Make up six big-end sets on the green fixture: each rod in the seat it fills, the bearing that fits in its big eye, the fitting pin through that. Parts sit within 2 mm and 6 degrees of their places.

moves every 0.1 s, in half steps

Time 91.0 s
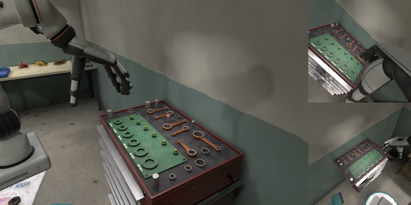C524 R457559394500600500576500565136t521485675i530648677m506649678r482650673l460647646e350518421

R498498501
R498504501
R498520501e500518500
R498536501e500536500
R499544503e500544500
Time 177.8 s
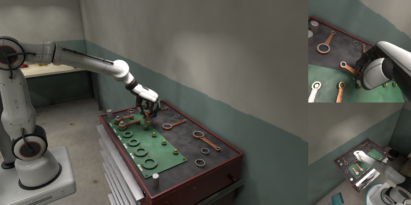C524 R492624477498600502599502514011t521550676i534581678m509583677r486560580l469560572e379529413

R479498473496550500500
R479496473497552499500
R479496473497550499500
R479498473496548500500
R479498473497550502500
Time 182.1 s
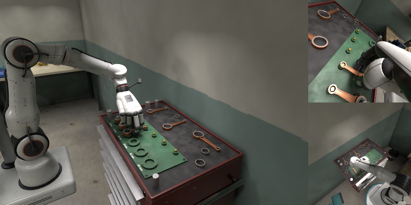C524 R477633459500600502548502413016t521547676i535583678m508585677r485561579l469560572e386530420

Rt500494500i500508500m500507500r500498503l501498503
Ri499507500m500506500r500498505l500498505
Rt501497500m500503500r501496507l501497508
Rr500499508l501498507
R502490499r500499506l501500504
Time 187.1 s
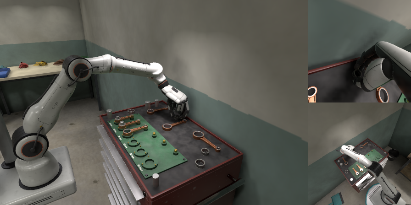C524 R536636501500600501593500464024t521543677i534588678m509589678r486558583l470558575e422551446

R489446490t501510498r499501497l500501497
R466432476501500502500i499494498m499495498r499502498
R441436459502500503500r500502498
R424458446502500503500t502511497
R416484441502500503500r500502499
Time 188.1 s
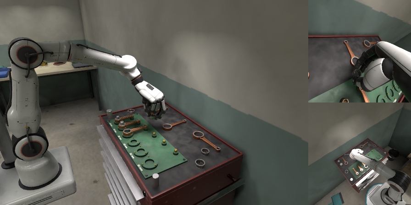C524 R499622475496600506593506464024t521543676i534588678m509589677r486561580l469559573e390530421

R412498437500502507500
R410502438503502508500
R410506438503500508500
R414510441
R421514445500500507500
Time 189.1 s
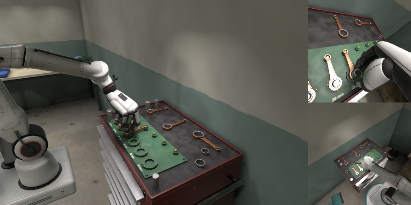C524 R468626454490599508592512464024t521543676i534588678m509589677r486561580l469559573e360531400

hold
R502504499498498504500
R503510501494498506500
R503512501
R500510500
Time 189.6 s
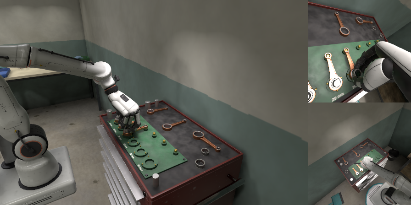C524 R468628455487599505592513464024t521543676i534588678m509589677r486561580l469559573e363530402

R501504497501500497500
R503502498499500494500
R499502498496500490500
R496504500494500487500
R494502501494500487500
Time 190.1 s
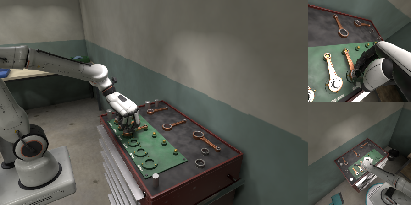C524 R468629454496600502593505464024t521543676i534587678m508588677r486561580l469559573e362530400

R494502501496500490500
hold
hold
R500500500500500500500
hold
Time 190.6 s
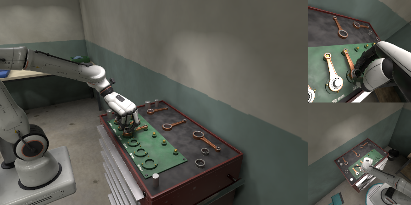C524 R468629455499600501593501464024t521543676i534587678m508588677r486561580l469559573e361531399

hold
Rt500508498i499495499m500497499
Rt500503500i500498500m500499500
Rt500499500i500501500m500501500
Rt500499500i500501500
Rt500499500i500502500m500502500
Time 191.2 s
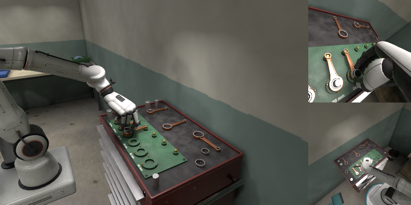C524 R468629455499600501593501464027t521541677i534589678m508589677r486561580l469559573e361531399

Rt500498500i500503500m500503500
Rt500496499i500506499m500506500r500499502l500499502
Rt500497500i500506500m500507501r500500505l500498505
Ri500504500m500506501r500497508
Rm500502500r500498504l501498507
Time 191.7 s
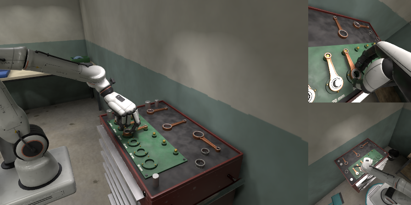C524 R468629455499600501593501464038t521537677i534595678m508597678r486560585l469557577e361531399

Rm500499500r500499503l501499506
Rr500500503l501499506
Rl500500503
Rr500500503
Rr500500503l501500501
R501496497
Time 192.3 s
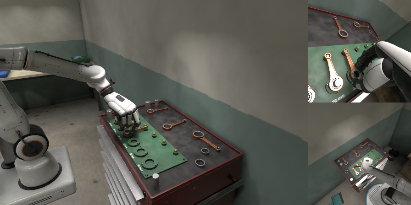C524 R468629455499600501593501464037t521537677i534596678m508596678r486558591l469556584e361531399

R501484494r500499502
R504468488t501503500i500497500m500498500
R516460462i500499500m500499500
R530462434t501507498i500497499m500498499r500500498l500500498
R539476412t500501500i500499500m501500500r500500501l500500499
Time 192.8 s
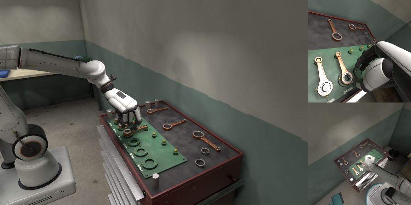C524 R472621447499600501593501464032t522541676i534594678m508594677r486558593l470556584e356532398

R543492403t500503500i500498500m500499500r499500500
R544498397t500505499i499497499m500497499r500500497l500501497
R544498397t500499500i500499500m500499500r500500501l500500501
R543500398t499500500r500500501
R543500398498502497500t500503499i500498500m500499500r500500499l501500500
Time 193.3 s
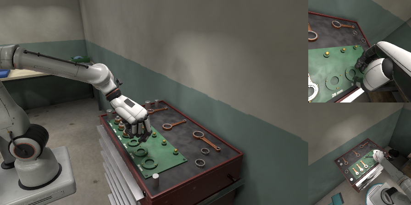C524 R484620420498600502593502464028t522543676i534592678m509592677r486557593l469556584e353531407

R544500397t500499500i500501500m500501500r500500501l501500501
R546500396t500497501i500501501m500499501
R545504399i500501501
R544506400
R542510401
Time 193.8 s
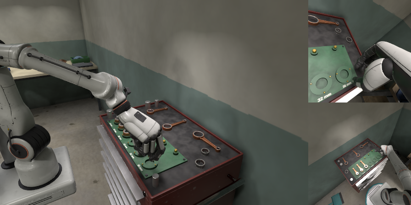C524 R496620392499600502593502464029t521541677i533592679m509592678r486557594l470556585e366529412

R539514407
R529514433
R517512459
R507506484
hold
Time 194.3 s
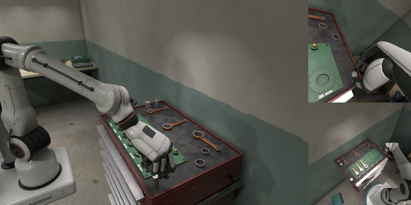C524 R503623377499600502593502464029t521541677i533591678m509591678r486557594l470556585e376529411

hold
R498500501499500498500
hold
hold
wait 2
R499498503
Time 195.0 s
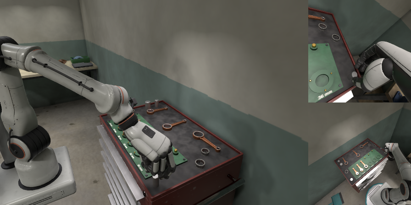C524 R503624377500600501593500464029t521541677i533591678m509591678r486557594l470556585e375529411

hold
hold
R498500501
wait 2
R498508501
R498518501502500499500
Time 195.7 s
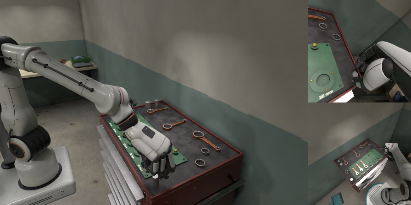C524 R503625377500600501593500464029t521541677i533591678m509591678r486557594l470556585e375529411

R498524501
R499524498
R499520498
R498514501
R498506501
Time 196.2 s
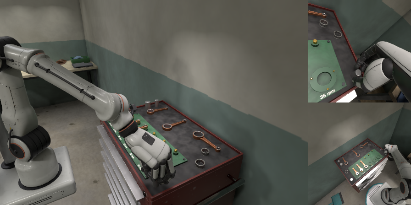C524 R503630377500600502593500464029t521541677i533591678m509591678r486557594l470556585e377529410

hold
R500500500
Rt500503500i500496500m500497500
Rt500506500i500494500m500494500
Ri500493500
Rt500505500i500493500m500494500
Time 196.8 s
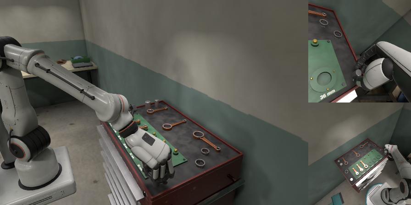C524 R503630377500600501593500464019t521546677i533586679m509587678r486557594l470556585e377529410

Rt500505500i500493500m500498500
Rt500505498i500497498m500497498r500500499l500500499
Rt501513496i499494497m500494497r500500496l500500497
Rt502521493i498491496m499490495l501500496
Rt502522493i498490497r500500496l501501496
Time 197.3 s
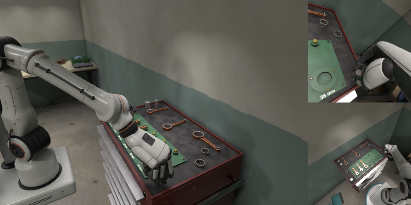C524 R503631377500600501593500464014t521548676i534583678m509585678r486557591l470556582e378529410

Ri498489496m499489495r500500496l501501496
Rr500500496l501501496
Rr500501496l500501497
Rr500501496l500501497
hold
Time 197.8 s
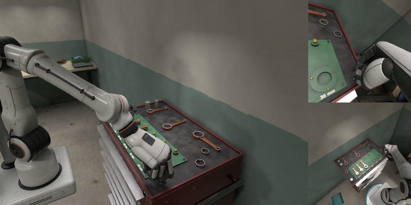C524 R503631377500600501593500464013t521549676i534582678m508584677r486558585l470557576e378529410

Rt502521493r499501496l500501497
hold
R500496500
Rr500502498l500501498
hold
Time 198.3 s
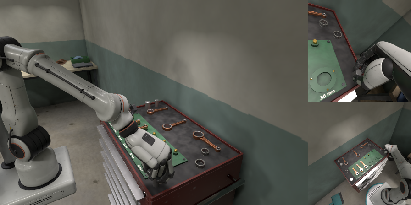C524 R503630377500600502593500464013t521549676i534582678m508584677r486559580l469559573e378529410

hold
R497472502
R493444511
R482428539
R468436567
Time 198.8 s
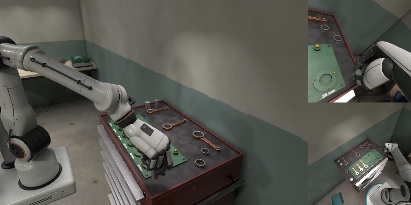C524 R501621381501600502593500464013t521549676i534582678m508584677r486560579l469559572e372529412

R459458586
R455484598
R456500603
R455500601
R453500602501500502500
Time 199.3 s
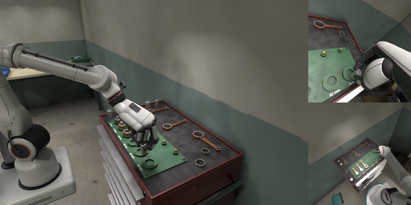C524 R490616406501600501593499463013t521549676i534582678m508584677r486560579l469559572e355531410

R454500604
R454500604
R454502604
R455504601
R455506601502498503500
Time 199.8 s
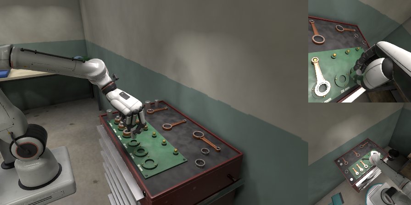C524 R477616434502600500593498463013t521549676i534582678m508584677r486560579l469559572e351533400

R455510598
R458516592
R469516568
R482512539
R492506517
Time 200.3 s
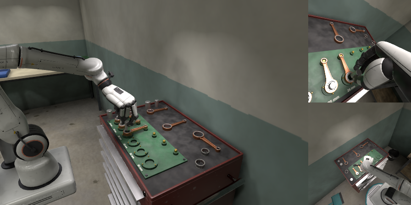C524 R468619454502600500593498463013t521549676i534582678m508584677r486560579l469559572e358531396

R498502504
hold
Rt503521493i497489496m500490496r499501500
hold
hold
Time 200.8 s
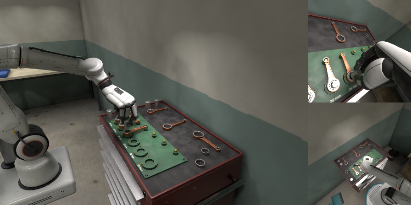C524 R467620455501600501593500464013t521549676i534582678m508584678r485561580l469559572e358531396

hold
R501500497
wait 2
R500498500
hold
R500502500499500498500
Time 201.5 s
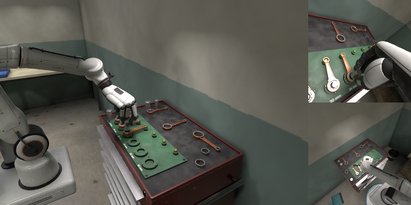C524 R468620455501600501593500464013t521549676i534582678m508584678r485561580l469559572e358531396

R500506500
R499508498
R499508498
R500510500
R500510500
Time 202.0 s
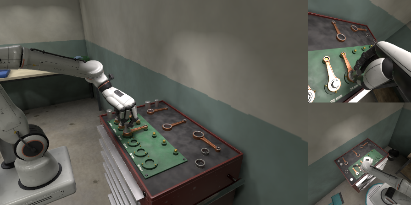C524 R468623455501600500593499464013t521549676i534582678m508584678r485561580l469559572e359531397

R500510500
R500510500
R500510500
R500508500
R500508500
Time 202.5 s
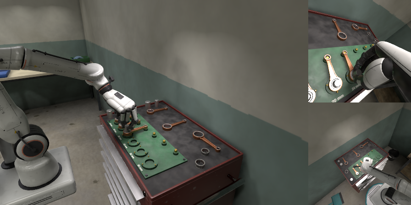C524 R468626455501600500593499464013t521549676i534582678m508584678r485561580l469559572e360531397

R499510498
R499510498
R500510500
R500508500
R499506498
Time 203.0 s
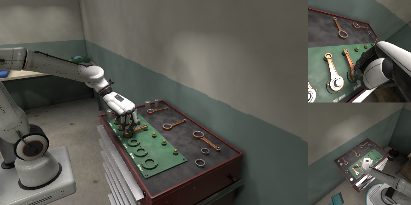C524 R468629455501600500593499464013t521549676i534582678m508584678r485561580l469559572e361531398

hold
hold
R500498500
hold
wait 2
Rt501513496i498493498m500494498
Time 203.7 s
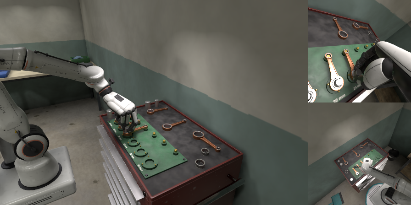C524 R468628455501600500593499464013t521549676i534582678m508584678r485561580l469559572e361531398

Rt500502500i500499500m500499500
R501500497t500499500i500501500m500501500
Rt500499500i500501500m500501500
Rt500499500i500502500m500502500
R500500500t500498500i500503500m500503500r501500500l499500500
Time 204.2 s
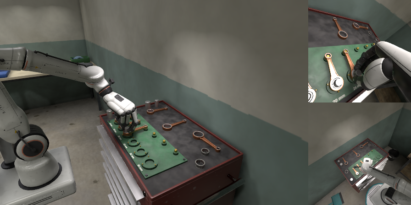C524 R468628455501600500593499464018t521546677i534584678m508586678r485561580l469559572e361531398

Rt500495500i500508500m500506500r501498503l500498503
Ri500509500m500506500r501496505l500498505
Ri500508500m501503500r500498508l501497508
Ri500502500r499499506l501500505
R499496498i500499500l501500504
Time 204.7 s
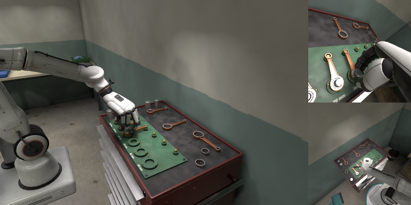C524 R468629455501600500593499464030t521542677i534594678m509592678r486558588l469556580e361531398

R499484498i500498500r500500503l501500502
R504474502i500498500m500499500r500499504l501498504
R507470512500504500500r500500503l501499504
R518476529500510500500r500500503l501500502
R531486554500518500500
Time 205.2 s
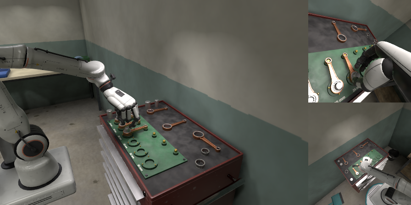C524 R469623458502600501592499460029t521541677i534591678m509591678r486557593l470556584e363530399

R543496572501524502500
R548502581501526502500
R550502584501526502500
R547500584500526500500
R547500584501526502500
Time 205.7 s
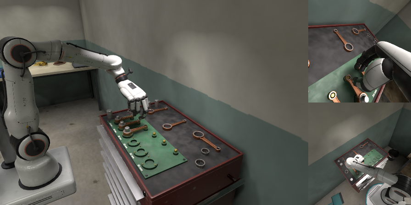C524 R482622480500600500579500439029t521541677i534591678m509591678r486557593l470556584e385530422

R549500583503526501500
R549500583503526501500
R546500582503526501500
R547502579503524501500
R546504578502524499500
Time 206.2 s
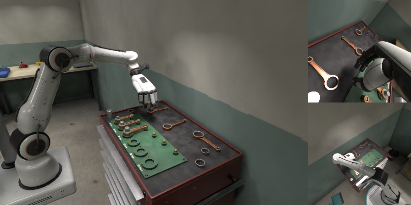C524 R495623503499600501561501421029t521541677i534591678m509591678r486557593l470556584e405542447

R543510572502524499500
R537520564504520500500
R535526556504518500500
R531526547503514498500
R523524533502510499500
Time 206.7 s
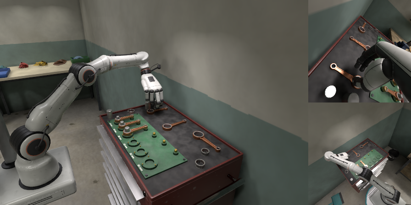C524 R504628521500600502544502410029t521541677i534591678m509591678r486557593l470556584e420565467

R513516518503506501500
R506506506
R502498499502500499500
hold
hold
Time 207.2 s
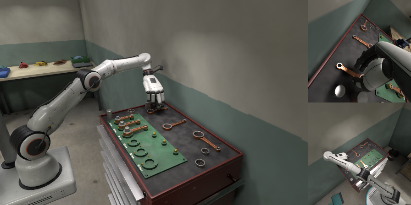C524 R506631524500600503542502409029t521541677i534591678m509591678r486557593l470556584e423571470

hold
hold
R500496496
hold
R500496496
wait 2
R500506496
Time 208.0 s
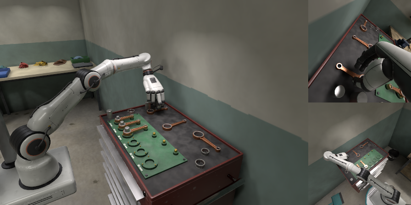C524 R506631524500600503542503409029t521541677i534591678m509591678r486557593l470556584e423571470

R498516497502500499500
R498522497
R499522498
R501520497
R498516497
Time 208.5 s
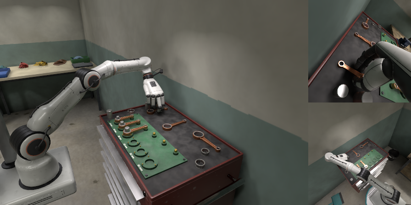C524 R506637524500600503542503409028t521541677i534591678m509591678r486557593l470556584e423570469

hold
R499502498
hold
Rt500505500i500496500m500495500
hold
